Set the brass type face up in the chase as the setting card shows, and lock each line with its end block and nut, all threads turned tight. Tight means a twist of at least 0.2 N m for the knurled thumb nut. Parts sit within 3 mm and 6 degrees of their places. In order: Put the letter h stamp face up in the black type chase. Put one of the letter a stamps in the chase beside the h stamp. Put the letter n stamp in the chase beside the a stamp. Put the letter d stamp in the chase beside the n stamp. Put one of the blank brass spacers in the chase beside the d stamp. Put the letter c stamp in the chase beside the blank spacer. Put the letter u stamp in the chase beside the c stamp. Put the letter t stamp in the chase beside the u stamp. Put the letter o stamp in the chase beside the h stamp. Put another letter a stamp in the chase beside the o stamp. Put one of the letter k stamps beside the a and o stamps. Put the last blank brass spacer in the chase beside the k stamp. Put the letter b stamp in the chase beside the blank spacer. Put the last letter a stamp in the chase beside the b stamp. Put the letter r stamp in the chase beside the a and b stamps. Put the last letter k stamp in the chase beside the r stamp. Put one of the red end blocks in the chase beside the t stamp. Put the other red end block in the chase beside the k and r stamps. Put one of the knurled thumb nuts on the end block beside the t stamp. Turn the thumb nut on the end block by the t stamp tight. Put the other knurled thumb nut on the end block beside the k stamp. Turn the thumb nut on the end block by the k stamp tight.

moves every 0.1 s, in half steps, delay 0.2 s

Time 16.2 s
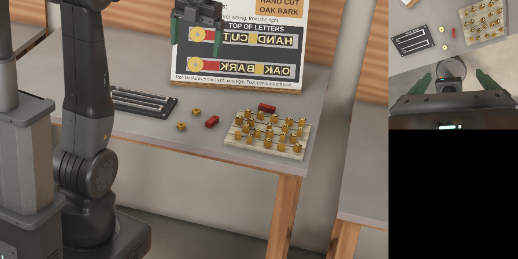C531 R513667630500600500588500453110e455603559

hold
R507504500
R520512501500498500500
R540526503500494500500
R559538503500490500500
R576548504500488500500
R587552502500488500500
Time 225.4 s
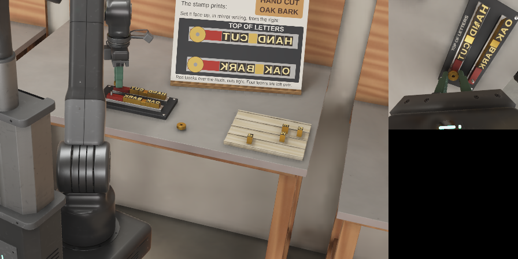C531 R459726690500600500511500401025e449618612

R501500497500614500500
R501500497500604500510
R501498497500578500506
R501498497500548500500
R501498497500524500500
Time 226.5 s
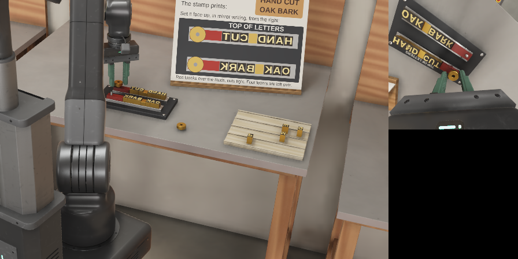C531 R459726690500600499408500461031e449618612

R499500498501434502500
R501498497500406500500
R501498497500390500500
R501498497500382500500
R501498497500380500500
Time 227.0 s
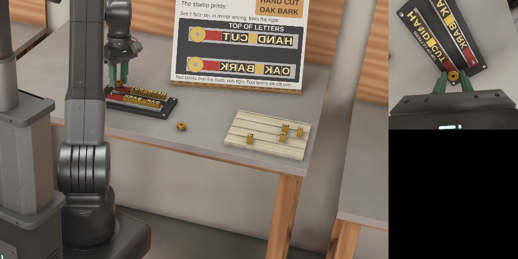C531 R459726690500600500440500420031e449618612

R501498497500380500500
R501498497500380500500
R501500497500380500500
R501498497500380500500
R501498497500380500500
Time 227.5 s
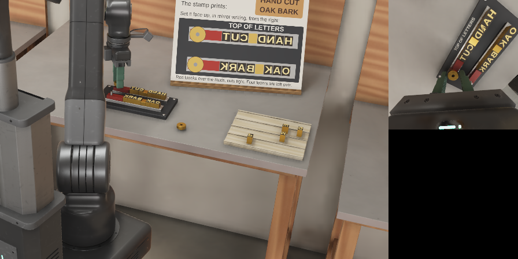C531 R459726690500600500544500410031e449618612

R501498497500380500500
R501498497500380500500
R501498497500380500500
R501498497500380500500
R502498499500380500500
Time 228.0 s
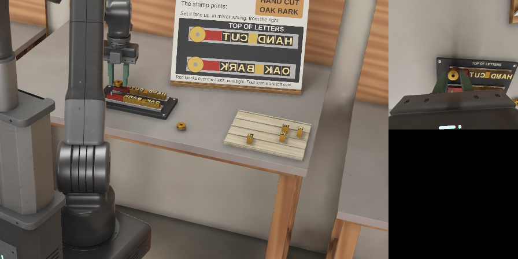C531 R459726690500600500600500499031e449618612

R502498499500380500500
R501500497500380500500
R501498497500380500500
R499498498500382500500
R499498498500382500500
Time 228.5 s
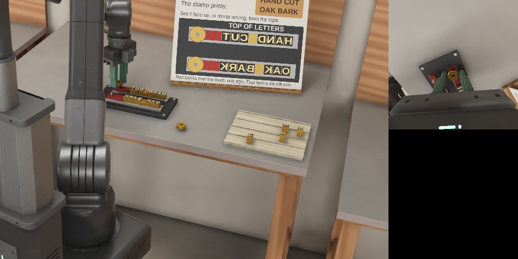C531 R459727690500600500546500589031e449618612

R501498497500380500500
R501498497500380500500
R501498497501380502500
R501498497501386502500
R501498497500396500488
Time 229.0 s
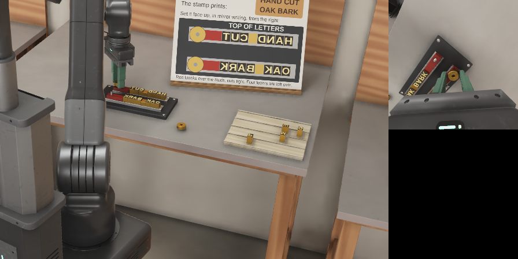C531 R459726690500600500442501581031e449618612

R501498497500422500500
R501498497500452500500
R502498499502478499500
hold
hold
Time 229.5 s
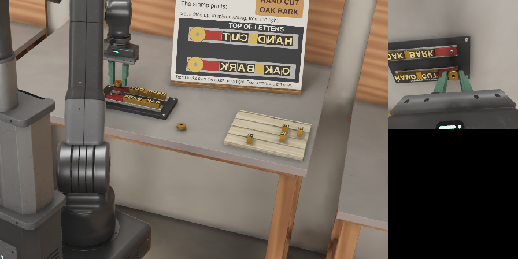C531 R459726690500600500403500524025e449618612

R501498497500500500500
R501498497500500500492
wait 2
R501498497500532500500
R501498497500566500500
R501498497500594500500
R501498497500610500500
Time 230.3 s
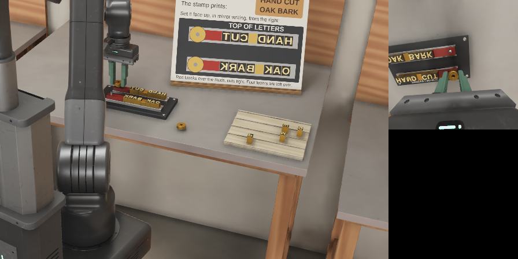C531 R459726690500600500407500537025e449618612

R501498497500618500500
R501498497500620500500
R501498497500620500500
R502498496500620500500
R502498496502620499500
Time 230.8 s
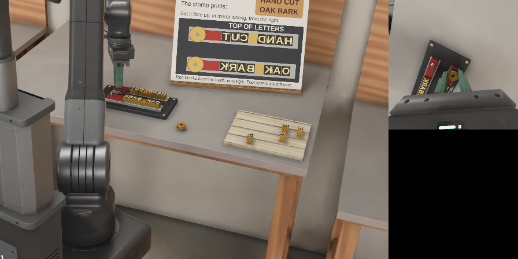C531 R459726690500600500484500599025e449618612

R502498496502620499500
R501498497500620500500
R501498497500620500500
R501498497500620500500
R501500497500620500500
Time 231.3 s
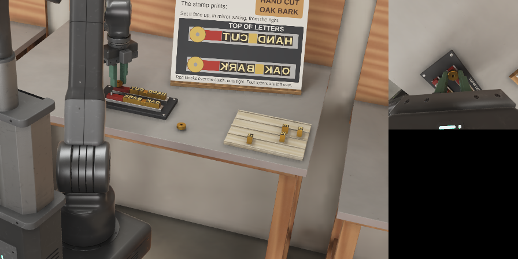C531 R459726690500600500581500559024e449618612

R501498497500620500500
R501498497500620500500
R501498497500620500500
R501498497500620500500
R501498497500620500500
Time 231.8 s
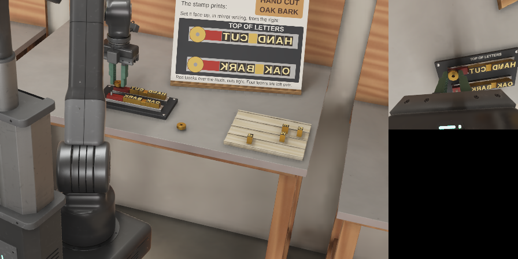C531 R459726690500600500589500455024e449618612

R501498497500620500500
R501498497502620499500
R501498497502620499500
R501498497500620500500
R501498497501618502500
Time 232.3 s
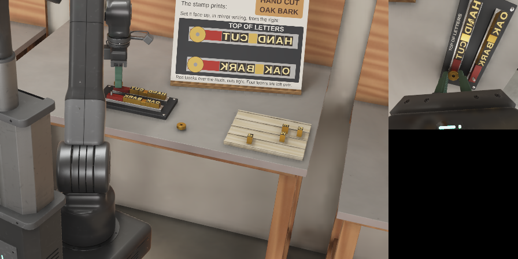C531 R459727690500600500500500400024e449618612

R501498497500614500500
R501498497500604500510
R501498497500578500507
R501498497500548500500
R501498497500524500500
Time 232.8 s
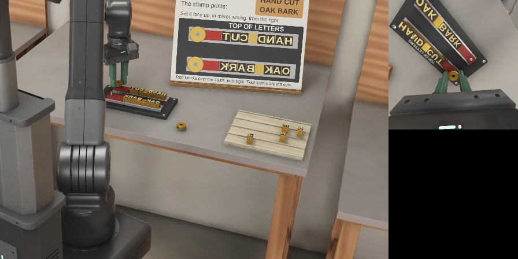C531 R459727690500600500415500447024e449618612

hold
hold
hold
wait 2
R501500497502468499500
R501500497502434499500
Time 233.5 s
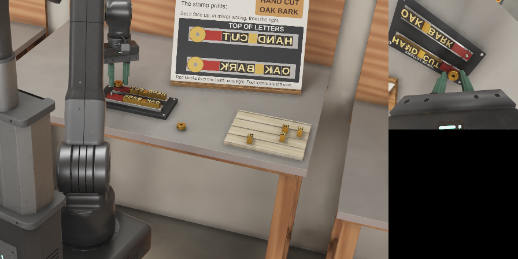C531 R459727690500600500408500461031e449618612

R501498497500406500500
R501498497500390500500
R501498497500382500500
R501498497500380500500
R501498497500380500500
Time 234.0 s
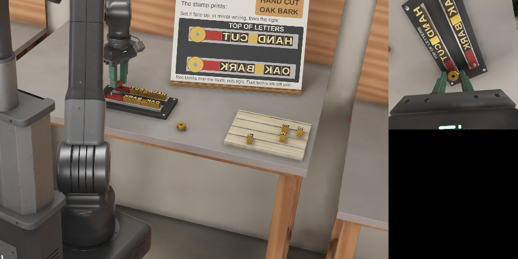C531 R459727690500600500449500414031e449618612

R501498497500380500500
R501498497500380500500
R501498497500380500500
R501498497500380500500
R501498497500380500500
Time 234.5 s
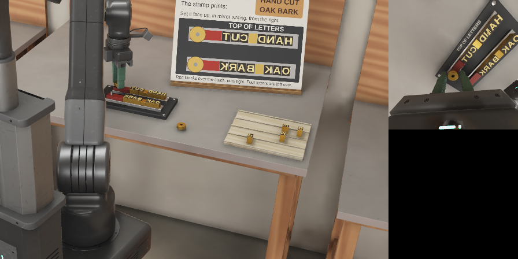C531 R459727690500600500554500416031e449618612

R501498497500380500500
R499498498500380500500
R499498498500380500500
R501498497500380500500
R502498499502380499500
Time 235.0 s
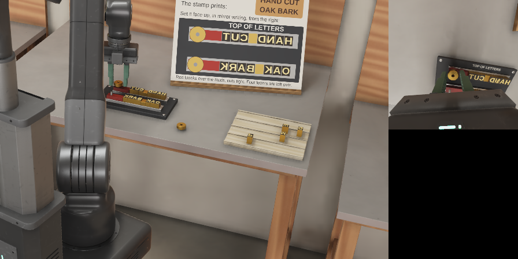C531 R459727690500600500600500510031e449618612

R502498499502380499500
R501498497500380500500
R501498497500382500500
R501500497500382500500
R501498497500380500500
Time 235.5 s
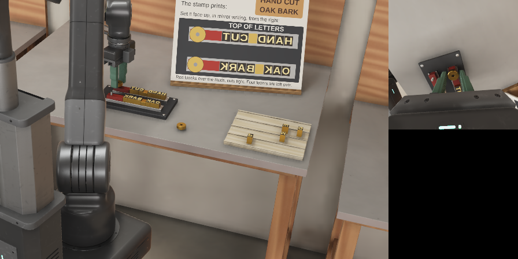C531 R459727690500600500536500593031e449618612

R501498497500380500500
R501498497502382499500
R501498497502386499500
R501498497500396500488
R501498497500422500500
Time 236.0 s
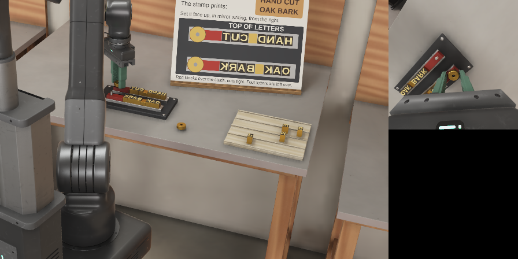C531 R459727690500600500434500575031e449618612

R501498497500452500500
R501498497500476500500
hold
R501498497500500500492
hold
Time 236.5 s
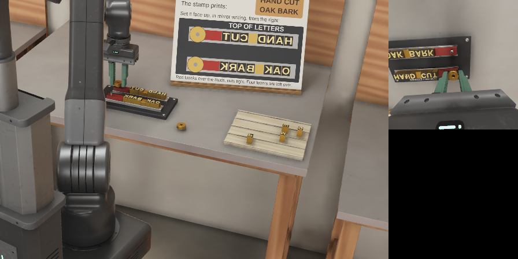C531 R459727690500600500403500523025e449618612

hold
hold
R501498497500532500500
R501498497500566500500
R501498497500594500500
R501498497500610500500
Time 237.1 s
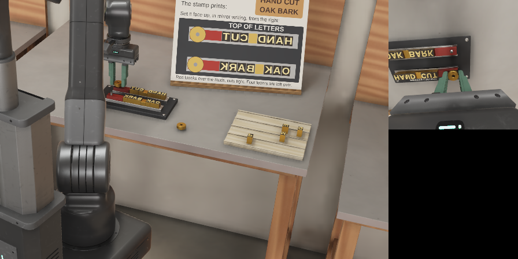C531 R459727690500600500405500531025e449618612

R501498497500618500500
R501498497500620500500
R501498497500620500500
R501498497500620500500
R501498497500620500500
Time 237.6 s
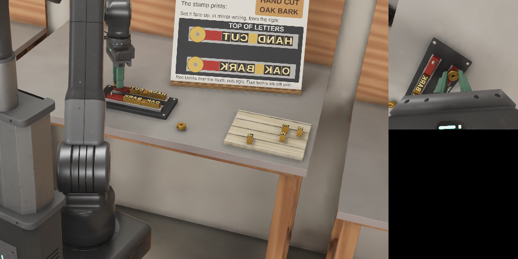C531 R459727690500600500473500596025e449618612

R501498497500620500500
R501498497500620500500
R501498497500620500500
R501498497500620500500
R501498497500620500500
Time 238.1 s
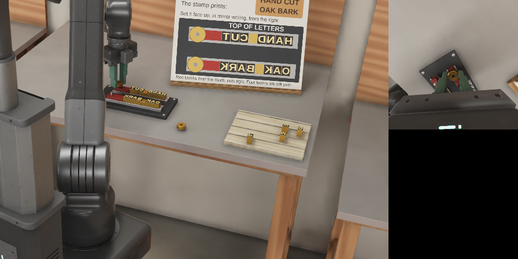C531 R459727690500600500574500567025e449618612

R501498497500620500500
R501498497500620500500
R501498497500620500500
R501498497500620500500
R501498497500620500500
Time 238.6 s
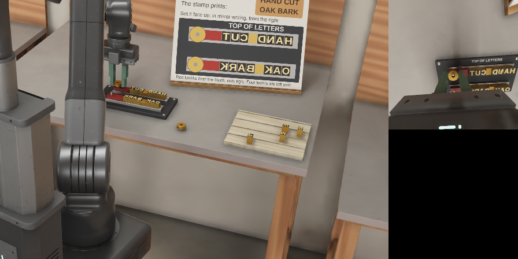C531 R459727690500600500593500465025e449618612

R501498497500620500500
R501498497500620500500
R501498497500620500500
R501498497500620500500
R501498497500618500500
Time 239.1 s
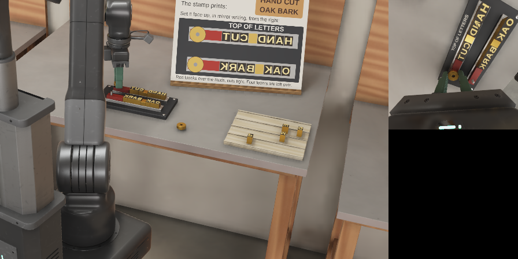C531 R459727690500600500510500401025e449618612

R501498497500614500500
R501498497500604500510
R501498497500578500506
R501498497500548500500
R501498497500522500500
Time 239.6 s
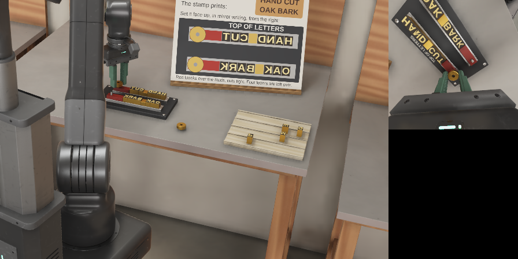C531 R459727690500600500419500441025e449618612

R501498497500508500500
hold
hold
hold
hold
